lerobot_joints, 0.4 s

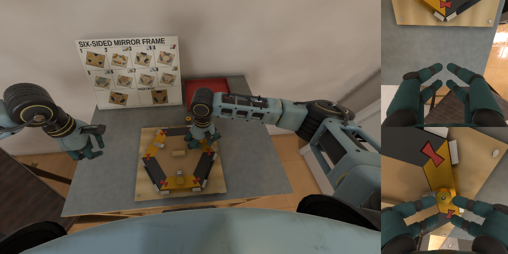R joints 63 31 -84 105 73 -93 146, 374 -76 41, -15 -4 -99, 30 -95 0, 23, tips 18 -20 108, 19 19 108, -19 17 107, -19 -18 107. L joints 117 84 -124 135 -93 83 -128, 341 290 140, 0 0 -100, -100 -1 0, 7, tips 19 12 131, 19 -11 131, -19 -12 131, -19 11 131. Torso joints 751. Base. Head -5 58. Camera 122 -5 587, 53 -5 -85, -9 -100 0
{"right_j1.pos": 63.1, "right_j2.pos": 30.7, "right_j3.pos": -83.9, "right_j4.pos": 105.4, "right_j5.pos": 72.9, "right_j6.pos": -93.2, "right_j7.pos": 146.2, "right_grip.pos": 21, "right_thumb_x.pos": 18.4, "right_thumb_y.pos": -19.8, "right_thumb_z.pos": 107.8, "right_index_x.pos": 18.6, "right_index_y.pos": 19.4, "right_index_z.pos": 107.5, "right_middle_x.pos": -18.6, "right_middle_y.pos": 17.4, "right_middle_z.pos": 107.0, "right_ring_x.pos": -18.6, "right_ring_y.pos": -17.9, "right_ring_z.pos": 106.9, "left_j1.pos": 117.2, "left_j2.pos": 83.7, "left_j3.pos": -124.0, "left_j4.pos": 135.2, "left_j5.pos": -93.0, "left_j6.pos": 82.9, "left_j7.pos": -128.4, "left_grip.pos": 6, "left_thumb_x.pos": 18.6, "left_thumb_y.pos": 11.9, "left_thumb_z.pos": 131.3, "left_index_x.pos": 18.6, "left_index_y.pos": -11.2, "left_index_z.pos": 130.8, "left_middle_x.pos": -18.6, "left_middle_y.pos": -11.6, "left_middle_z.pos": 130.8, "left_ring_x.pos": -18.6, "left_ring_y.pos": 11.2, "left_ring_z.pos": 130.9, "t1.pos": 751.0, "forward.pos": 0.0, "left.pos": 0.0, "turn_left.pos": 0.0, "pan.pos": -5.1, "tilt.pos": 58.0}

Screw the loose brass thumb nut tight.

{"right_j1.pos": 70.5, "right_j2.pos": 29.4, "right_j3.pos": -92.6, "right_j4.pos": 106.0, "right_j5.pos": 70.3, "right_j6.pos": -92.4, "right_j7.pos": 92.1, "right_grip.pos": 22, "right_thumb_x.pos": 18.4, "right_thumb_y.pos": -20.8, "right_thumb_z.pos": 108.8, "right_index_x.pos": 18.6, "right_index_y.pos": 20.1, "right_index_z.pos": 108.6, "right_middle_x.pos": -18.6, "right_middle_y.pos": 20.6, "right_middle_z.pos": 109.1, "right_ring_x.pos": -18.6, "right_ring_y.pos": -21.1, "right_ring_z.pos": 108.9, "left_j1.pos": 117.2, "left_j2.pos": 83.7, "left_j3.pos": -124.0, "left_j4.pos": 135.2, "left_j5.pos": -93.0, "left_j6.pos": 82.8, "left_j7.pos": -128.4, "left_grip.pos": 7, "left_thumb_x.pos": 18.6, "left_thumb_y.pos": 11.9, "left_thumb_z.pos": 131.4, "left_index_x.pos": 18.6, "left_index_y.pos": -11.6, "left_index_z.pos": 130.9, "left_middle_x.pos": -18.6, "left_middle_y.pos": -11.9, "left_middle_z.pos": 131.0, "left_ring_x.pos": -18.6, "left_ring_y.pos": 11.6, "left_ring_z.pos": 131.1, "t1.pos": 751.4, "forward.pos": 0.0, "left.pos": 0.1, "turn_left.pos": 0.0, "pan.pos": -5.0, "tilt.pos": 58.0}
